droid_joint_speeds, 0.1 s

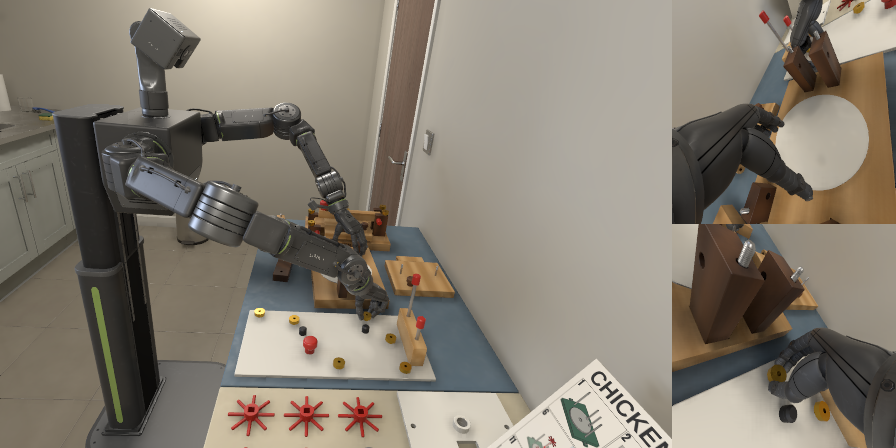R joints 93 45 -123 77 102 -23 -4, 621 -250 885, 0 0 -100, 85 52 0, 19, tips 13 22 104, 20 54 106, 5 54 105, -8 34 51, -17 33 46. L joints 102 17 -125 87 78 -27 40, 580 -8 939, 0 0 -100, -74 67 0, 81, tips 13 9 104, 18 -88 105, 3 -88 105, -11 -89 102, -24 -87 86. Torso joints 751. Base. Camera 442 -1014 1469, 9 91 -41, 99 -6 10

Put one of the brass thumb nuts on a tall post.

[0.41, 0.14, -0.03, 0.26, -0.01, -0.28, 0.12, 0.95, 0.000, 0.000, 0.000, 0.000, 0.000, 0.000, 0.000, 0.000, 0.000, 0.000, 0.000, 0.000, 0.000, 0.000, 0.000, -0.01, -0.01, -0.01, 0.03, -0.11, 0.00, 0.11, 0.05, 0.000, 0.000, 0.000, -0.001, 0.025, 0.005, 0.000, 0.011, 0.000, 0.000, 0.013, 0.001, 0.000, 0.000, 0.000, 0.001, 0.000, 0.000, 0.00]
